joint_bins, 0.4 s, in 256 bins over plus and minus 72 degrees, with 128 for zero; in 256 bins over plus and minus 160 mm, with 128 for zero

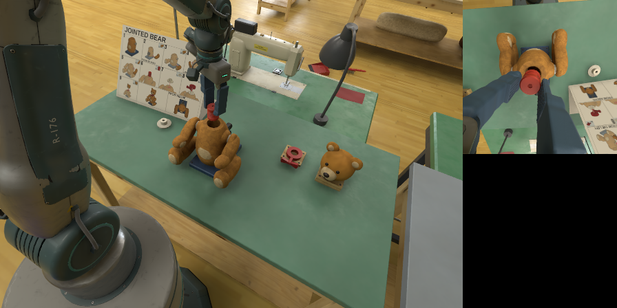R joints 19 13 110 0 57 21, 473 -149 1106, 0 0 -100, 64 77 0, 34. Torso joints 214. Base. Camera -94 -281 1551, 65 6 -75, 17 -98 6

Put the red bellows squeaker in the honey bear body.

128 128 128 128 128 127 0 128 128 128 128
